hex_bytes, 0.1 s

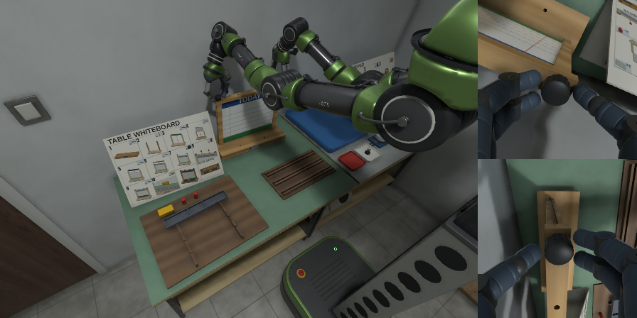R 193 560 1025, 4 100 -7, 53 -9 -84, 30, tips 0 -24 145, 12 23 147, -12 22 146. L -84 559 885, 6 100 6, -72 9 -69, 30, tips 0 24 145, 12 -23 147, -12 -23 147. Base. Camera 874, 1 73 68, 100 -1 0

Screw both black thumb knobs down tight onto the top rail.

800800800800800800C3A800800800800800800800800800800800800800800800C3F800800800800800800800800800800800800
